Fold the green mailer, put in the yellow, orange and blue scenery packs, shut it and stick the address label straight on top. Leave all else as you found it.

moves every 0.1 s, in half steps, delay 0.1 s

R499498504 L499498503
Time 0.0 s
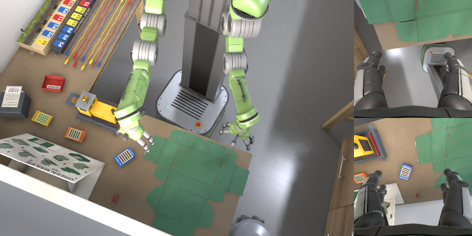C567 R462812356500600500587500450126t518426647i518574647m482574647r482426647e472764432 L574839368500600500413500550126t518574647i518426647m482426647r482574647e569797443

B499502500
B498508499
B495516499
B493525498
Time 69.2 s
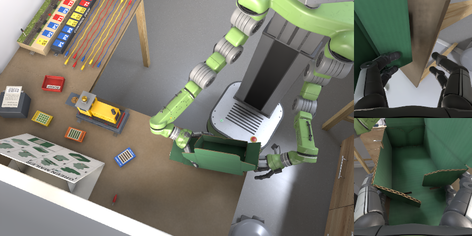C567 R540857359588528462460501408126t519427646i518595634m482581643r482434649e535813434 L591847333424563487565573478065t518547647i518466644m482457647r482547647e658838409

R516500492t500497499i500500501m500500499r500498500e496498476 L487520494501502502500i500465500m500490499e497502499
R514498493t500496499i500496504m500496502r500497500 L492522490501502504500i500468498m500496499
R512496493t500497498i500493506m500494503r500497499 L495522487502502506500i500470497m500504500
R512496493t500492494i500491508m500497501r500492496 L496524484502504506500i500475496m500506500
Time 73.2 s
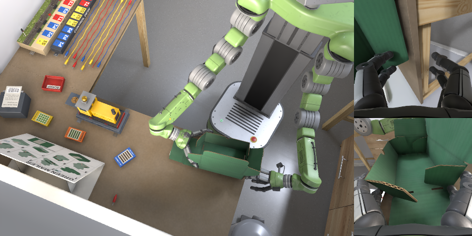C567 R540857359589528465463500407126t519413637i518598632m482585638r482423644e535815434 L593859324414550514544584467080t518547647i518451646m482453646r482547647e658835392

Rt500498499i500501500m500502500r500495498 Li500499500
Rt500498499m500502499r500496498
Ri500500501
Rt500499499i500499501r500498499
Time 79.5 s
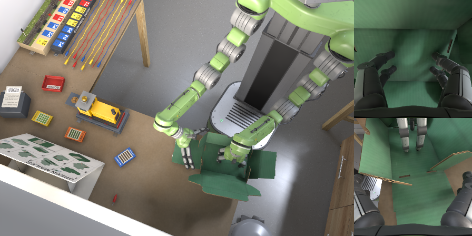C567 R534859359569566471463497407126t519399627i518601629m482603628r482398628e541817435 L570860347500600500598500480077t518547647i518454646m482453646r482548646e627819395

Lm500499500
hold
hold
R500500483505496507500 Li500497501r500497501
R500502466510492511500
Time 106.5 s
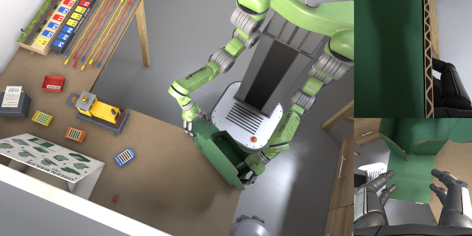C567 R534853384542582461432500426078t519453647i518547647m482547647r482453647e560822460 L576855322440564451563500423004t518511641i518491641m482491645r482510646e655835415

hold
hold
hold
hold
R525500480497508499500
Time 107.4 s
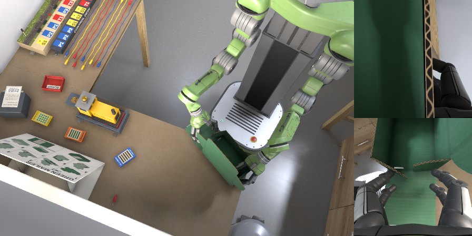C567 R543855375540580455426500433078t519453647i518547647m482547647r482453647e564826461 L576855322440564451563500423004t518511641i518491641m482491645r482510646e655835415

R543500453494504496500 Lt500494497
R539500454 Li500512494
R536500457497500497500 Lm500534478
R524500472t500499499i500502499
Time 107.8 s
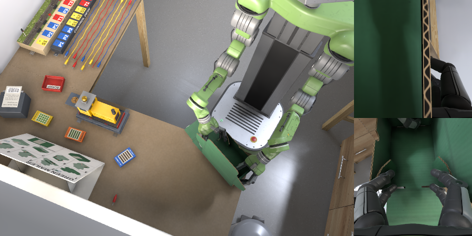C567 R553855364539578451422500438075t519454647i518545647m482547647r482453647e567828459 L576855322440564451564500423004t518511641i518491641m482492645r482510646e655835415

Rt500498499i500503499 Li500513493
hold
Ri500505500
Ri500506500
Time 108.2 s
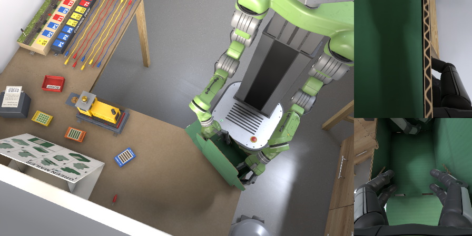C567 R555855362540577450422500438075t519453646i518544646m482547647r482454647e567828457 L576855322440564451564500423004t518511641i518491641m482492645r482510646e655835415

R496498506500498500500 L499504504501500497500t500496498i500510495m500527485r500470483
R470494534501494504500t500500501i500507500r500498500 L499502504t500499500i500503499m500510496r500489496
R443492567504488505500 L500500506502502495500t500501500i500499500m500499500r500500501
R429490585505484507500r500499500 L498498507502502495500t500501500i500499500r500501500
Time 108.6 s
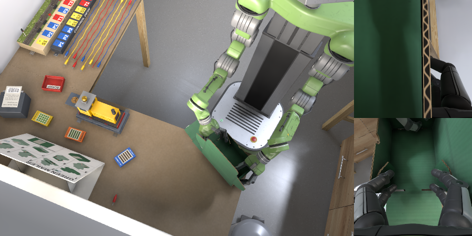C567 R551854366540578452423500436079t519453647i518548647m482547647r482453647e567828458 L576855322441564451564500423006t518512641i518490641m482491646r482511646e655835415

R427490588501482508500 L498496507504502494500t500502500i500499500m500499500r500501500
R432488584490474514500i500498500 L498494507t500502500i500498500m500498500r500501499
R439486579480466520500i500497500 L500492506504502494500t500507501i500494501m500493500r500506499
R447486572470462523500i500497500e494510525 L499494509508502487500t500516504i500483503m500479500r500519499e495492493
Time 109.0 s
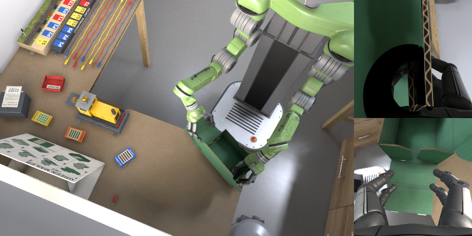C567 R539853381541579455432494427082t519452647i518551647m482547647r482452647e564825463 L576855323442567454563500422011t518515641i518487642m482489646r482514647e654834414

R450486569466460525500i500498500e494510524 L499496509513500478500t500522504i500473503m500476500r500527498e475478471
R453488564466460525500e492506520 L500498511518498472500t500524503i500466502m500476500r500526499e466472463
R454486561468460524500e489502517 L500498511520498472500t500521501i500465499m500481500r500518500e463470462
R459492557468462524500 L500500513518500472500t500512501i500480499r500509501
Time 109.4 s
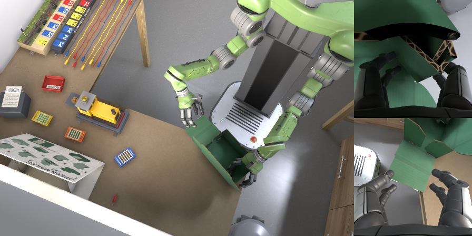C567 R527849396541575448461463416079t519453647i518548647m482547647r482452647e563827468 L576855326454580461563498422071t518541646i518455646m482462646r482542645e650830409

R463496550466462523500 L500500513517500470500t500504500i500501500m500493500r500503501
R473506537466462523500e489500510 L500500513517498470500t500498500i500510501e475480479
R480516528465462521500 L500500513517498470500i500510501m500499500e458464466
R487522522465462521500 L500500513517498470500e458458466
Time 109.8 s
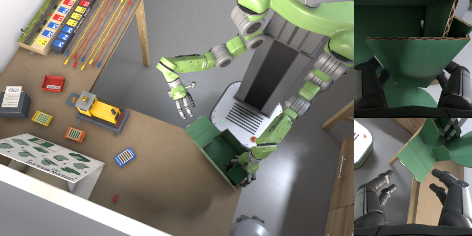C567 R520849405544568442491439421079t519453647i518548647m482547647r482452647e560827471 L576856329471591471563495422083t518548646i518449646m482453646r482547646e643824403

R488524519463462522500 L498498513517498470500i500503501e456456467
R490524519463462522500 L501504515517498470500
R491528516464464519500 L498500513517498470500
R499552504469472513500e489508500 L501500515515496471500e472474480
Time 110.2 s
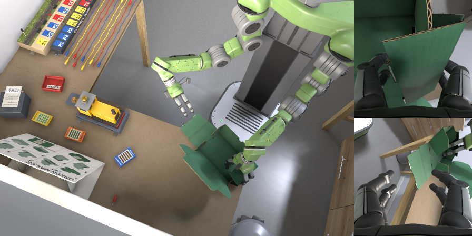C567 R517854409551559438521421442079t519453647i518548647m482547647r482452647e558830472 L577856331492598482562491422078t518547646i518453647m482453646r482547646e635816397

R509572495476480509500e496524499 L501502515514496474500e461460476
R511554494487490505500e499524498 L502508510510498481500
R506520498e500512500 L499510504
L501514504
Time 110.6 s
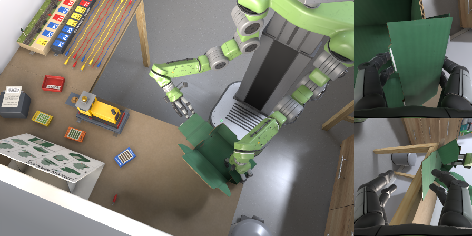C567 R518865409557553437531415457079t519453647i518548647m482547647r482452647e556834472 L577857334508599490562488423078t518547646i518453647m482453646r482547646e627809392

L501514504
hold
Li500499500
hold
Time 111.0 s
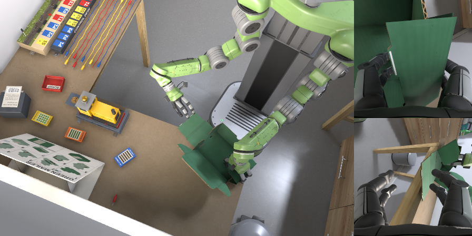C567 R518865409556553437531415457079t519453647i518548647m482547647r482452647e556834472 L576858334507599491562488422077t518547646i518454646m482454646r482547646e627809392

hold
Li500498501m500498501
Li500497501
R502498499 Lm500497501
R501498497
Lr500499500
Li500496501m500497501
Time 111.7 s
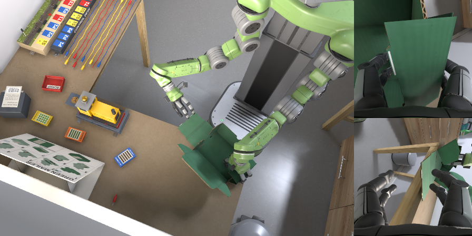C567 R518865408556553437531415457079t519453647i518548647m482547647r482452647e556834472 L576858334507599491562489422077t518547646i518454646m482454646r482547646e627809392

hold
hold
R475476496501494497500t500494500i500506500m500507500r500494500 L511492496501494504500m500496500
R451456488503490497500t500488500i500512500m500512500r500488500 L520472491503488508500
R451448477511504490500t500485500i500516500m500516500r500484500 L522446486501488515500m500499500
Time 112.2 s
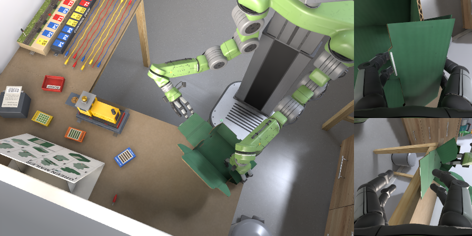C567 R517864408557553437531415457081t519451647i518549647m482548647r482451647e554832471 L577858334506600492563490423079t518547646i518452647m482452647r482547646e627809392

R477456470521522482500t500483500i500517500m500517500r500483500e476464485 L521432488502490518500i500501499m500501500e515490499
R495464470526534478500t500485499i500517498m500518498r500483498 L523420492504494522500i500502499m500502500
R504470471527536480500t500484495i500517495m500518495r500483495 L520418497502498523500
R506474468527538480500t500485493i500517492m500517492r500483492 L505424509501500521500i500501500
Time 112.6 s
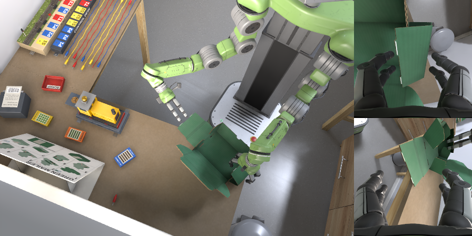C567 R510854402556555437513420442126t519428647i518572646m482573646r482428646e547824468 L581843331492600495569502428078t518547646i518452647m482452647r482547646e632806391

R503474467526538478500t500483489i500518489m500517489r500482489 L485434524500502517500
R503476467526538478500t500482487i500519488m500519488r500481488 L459460547496500508500
R506476468526538478500t500484488i500517489m500517489r500483489 L439484567493500498500
R510478469526538478500t500490492 L430502576493500492500
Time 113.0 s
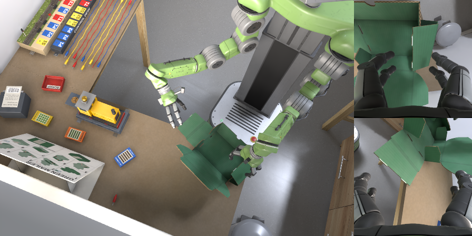C567 R510849394547559435483433427126t519405633i518595634m482595634r482405634e550823467 L576832338483598493569506428078t518547646i518453647m482452647r482547646e635801393

R519484470526536478500t500496496 L434512571495500491500
R536494470528532477500 L452538551501500491500
R554508472530528477500 L474564528505500490500
R563516475528524477500 L491582510509500490500
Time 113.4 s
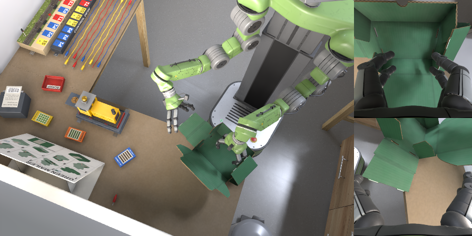C567 R515847388542565436455453424126t519399627i518602629m482602629r482398629e554822465 L564837350490599491569500427078t518547646i518453647m482452647r482547646e628802399

R568518476526522478500 L498584501511500490500
R568520478527520475500 L500580500509500490500
R567520478527520475500 L499574503508500493500
R567520478525520476500 L499558503507500495500
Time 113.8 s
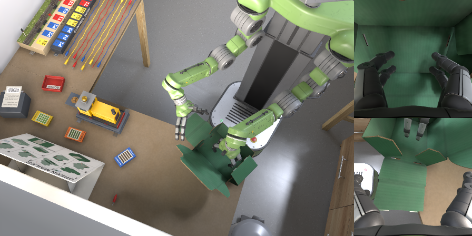C567 R526851384543569442439475425126t519399627i518602629m482602629r482398629e561822465 L563852351497600497569500428078t518547646i518453647m482452647r482547646e625806398

R563518480524520479500 L503540501503500497500
R540510488516512486500 L503518501
R516504496
L504516501501500497500
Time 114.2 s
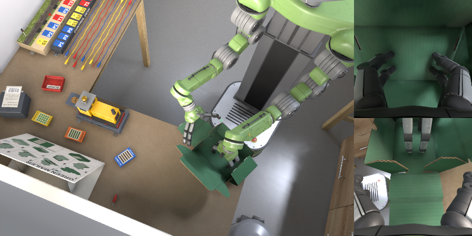C567 R538855380546572448427497431126t519399627i518602629m482602629r482398629e565821465 L562860351499600500569500427078t518547646i518453646m482452647r482547646e624809397

Lm500501500r500500501
hold
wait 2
Li500501501
R501500497
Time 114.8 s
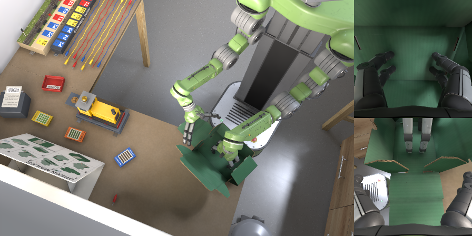C567 R538855380546572448428497431126t519399627i518602629m482602629r482398629e564821465 L562860351499600500569500427078t518547646i518453646m482452646r482547646e623808397

Lr500501501
Lm500502500
R500500500
hold
R504508501499504498500
R515522501497512497500
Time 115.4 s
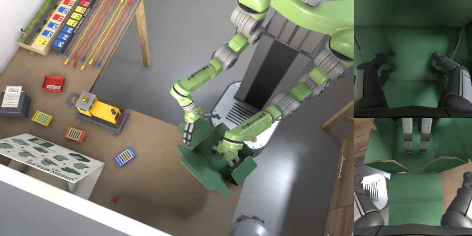C567 R538855380546572448428497431126t519399627i518602629m482602629r482398629e564821465 L562860351500600500569500427078t518547646i518453646m482453646r482547646e623808397

R522526496494518494500
R525516487492520495500
R514508474494514494500
R496506465500504494500 Lm500501501r500501502
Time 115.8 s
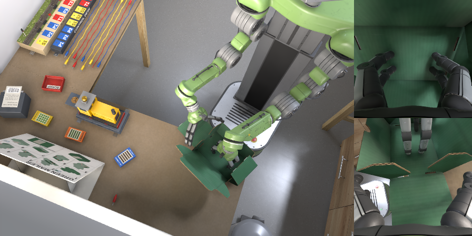C567 R542859378542568440420497440126t519399627i518602629m482602629r482398629e569824469 L562860351500600500569500427078t518547646i518453646m482453646r482547646e623808396

R481504464502494495500 Lm500501501
R480502467503490497500 Li500502501
R488500472502488499500 Li500502501
R501500480500486500500
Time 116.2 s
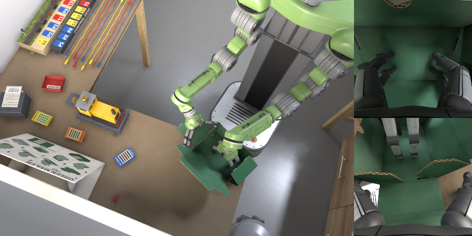C567 R539860371547567443422500437126t519399627i518602629m482602629r482398629e564824463 L562859351500600499569500427078t518547646i518453647m482454647r482547647e623808397

R509500490500486500500 Lr500502500
R515500501
R515500507501498504500
R515500512504500505500
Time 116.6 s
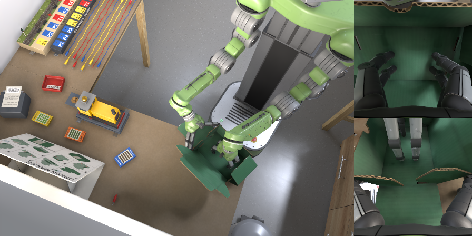C567 R540860370552567446428501431126t518399627i518602629m482602629r482398629e561822459 L562859351499600500569500427078t518547646i518453647m482454647r482547647e623808397

R512500509504500505500 Lm500499500
R505498502503500503500
Ri500498501
R502500499
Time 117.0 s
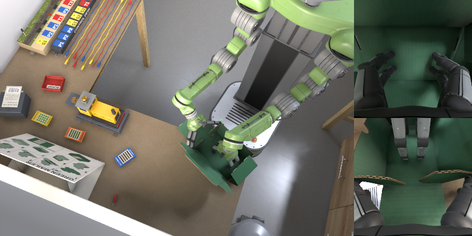C567 R542860372549569448428500431126t518399627i518604627m482602629r482398629e563823461 L562859351499600500569500427078t518547646i518453647m482454647r482547647e623808396

Rt500501500i500499501
hold
Ri500499500m500498501r500502501 Lm500498499r500502500
Rt500499500i500499501m500492505r500508505
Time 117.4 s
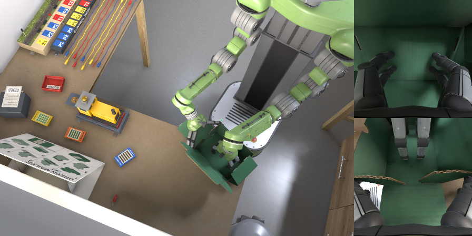C567 R542860372549570448427500431126t518400627i518603628m482602629r482398629e563823461 L562859351499600500569500427078t518547646i518453647m482454647r482547647e623808396

Rm500487509r500513508
Rt500501501i500499500m500494504r500506504 Lm500500501
Rt500505504i500493505m500499501r500500501 Lm500501500
Rt500509506i500488508m500495503r500504503 Li500501500m500501500
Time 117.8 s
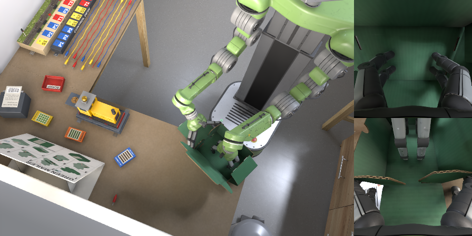C567 R542860372549570448427500431126t518399627i518600630m482592635r482408635e563823461 L562860351499600500569500427078t518547646i518453647m482452647r482547646e623808396

Rt500511507i500487509m500490506r500510506
R502500499497500497500t500508505
R502498499494500494500t500510507i500484508m500487505r500513505 Lr500501501
R502498499493500492500t500509506m500489504r500511504
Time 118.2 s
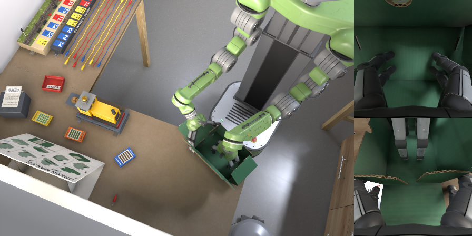C567 R542859372550568446427499431126t518408633i518592636m482585640r482416640e563823461 L562860351500600500569500427078t518547646i518453646m482453646r482547646e623808396

R502498499493498492500t500510506i500487505m500488504r500510503
R500498500492498490500t500508505r500508503 Li500501501m500500501
R500498500492500490500t500509507i500492505m500491505r500511506
R500498500492500490500t500506505i500497504m500495504r500508505
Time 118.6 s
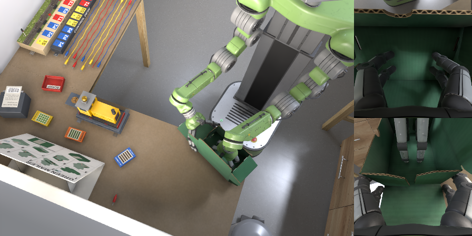C567 R542858372555561443428500431126t518416639i518580641m482575643r482423643e562823462 L562860351499600500569500427078t518547646i518453646m482453646r482547646e623808397

R501496502490500491500t500504503i500498502m500498502r500505503 Li500501501
R498496501490500491500t500502501i500499501m500500501r500501501 Lr500501501
R498496501491500493500t500501501i500499501m500502500r500499500
R500496500494500494500t501500500i500501500m500504499r500498499
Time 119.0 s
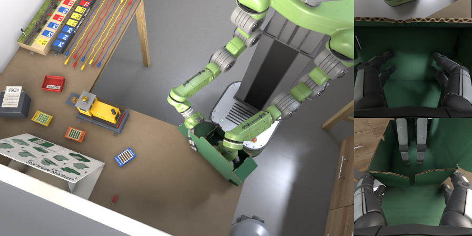C567 R542857373558554439428500431126t518419642i518580643m482574645r482425645e562824463 L562859351499600500569500427078t518547646i518453647m482453647r482547646e624808397

R500498500i500499500m500504498r500496498 Li500501501
R500500500497500497500i500499500
R501500497494500494500 Lr500502501
R503500497490500489500m500502499r500498499 Lm500501500
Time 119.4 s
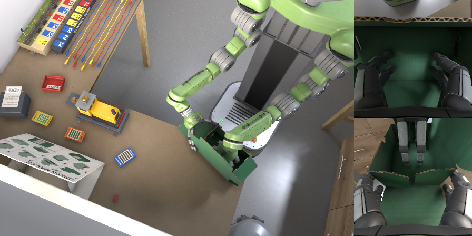C567 R542857373560550437428500431126t519418642i518581642m482578644r482421643e562824463 L562859351499600500569500427078t518547646i518453647m482453647r482547647e624808397

R503500497486500486500t500501500i500500501
R503502497484500485500
R503502497483500483500
R503502497484500485500i500499500
